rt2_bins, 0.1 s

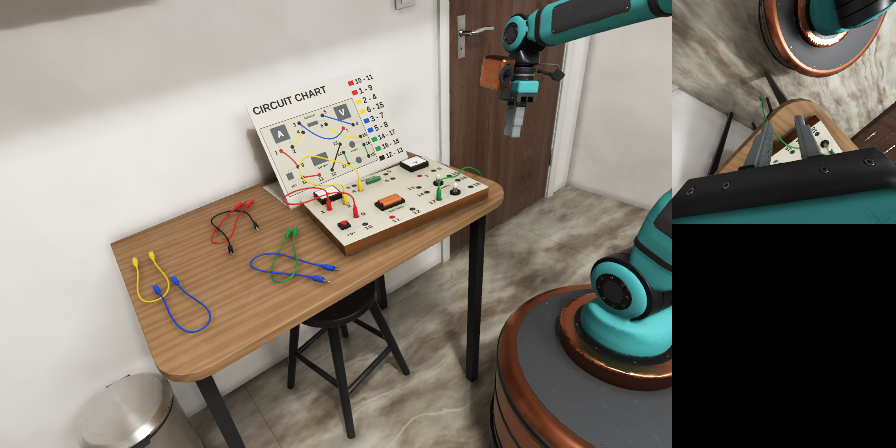R 403 112 886, -18 19 -96, -97 13 21, 30. Base. Camera -513 671 1298, 85 -8 -52, -18 -97 -15

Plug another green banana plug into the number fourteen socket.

0 133 119 116 148 122 147 185 128 128 128
